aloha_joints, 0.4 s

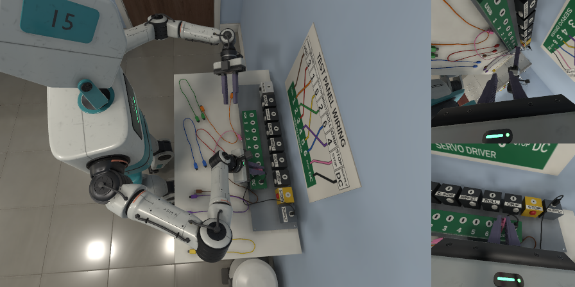R joints 95 44 -126 116 -152 66 110, 553 -246 88, 69 -15 -71, -21 -98 0, 11. L joints 66 38 -67 74 -48 74 69, 500 49 213, -20 -88 -44, 78 -42 47, 33. Torso joints 334. Base. Camera 290 -431 1069, 10 34 -93, 96 -28 1
[1.153, 0.661, -1.162, 1.289, -0.837, 1.297, 1.199, 0.26, 1.666, 0.776, -2.204, 2.022, -2.656, 1.150, 1.920, 0.09, 0.334, 0.000, 0.000, 0.000]

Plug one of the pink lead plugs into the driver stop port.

[1.240, 0.543, -1.236, 1.311, -1.133, 1.276, 0.845, 0.26, 1.647, 0.763, -2.215, 1.999, -2.680, 1.137, 1.940, 0.00, 0.334, 0.000, 0.000, 0.000]
